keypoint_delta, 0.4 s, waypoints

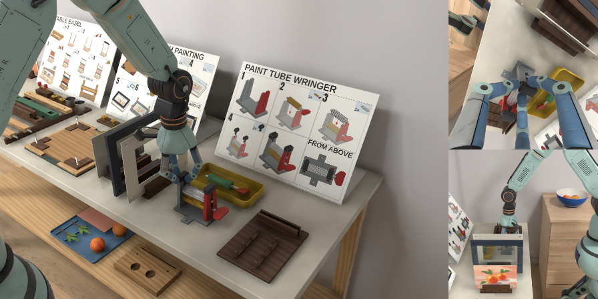R -106 596 849, 3 100 4, 60 -5 80, 20, tips 0 -15 144, 18 7 145, -18 8 145. Base. Camera 697, 0 52 85, 100 0 0

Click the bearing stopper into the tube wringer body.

R498468497493502490512499514t500490502i506506501m496505501
